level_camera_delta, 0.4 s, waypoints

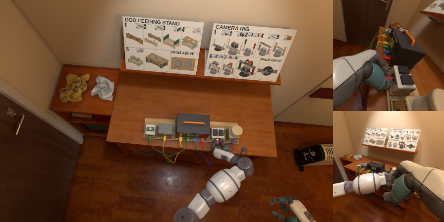R 510 1086 -43, -50 86 10, -6 -15 99, 11, tips 21 36 153, 23 80 155, 9 55 93. L 347 1372 339, 4 64 77, 99 -14 7, 0, tips 21 -44 153, 24 -73 154, 9 -55 79. Base. Camera 2181, 1 93 38, 100 -1 0

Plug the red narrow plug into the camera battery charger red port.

R500501500500500500501t500500500i500500500m500500500 L500501497500505507500t503490497i502510497m500500500 B500500500
